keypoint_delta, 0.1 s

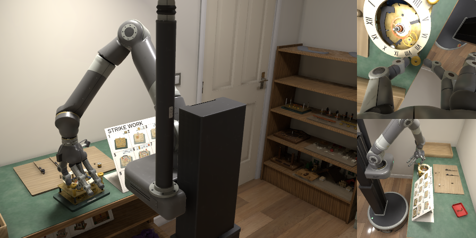R -406 722 1181, 0 100 0, 85 0 -52, 34, tips 0 -30 176, 30 123 159, 0 28 178, -30 124 157. Base. Camera 842, 1 35 94, 100 -3 0

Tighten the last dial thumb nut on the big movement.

R500500500507500497494500504t500505500i500502498m500496500r500500500 B500500500
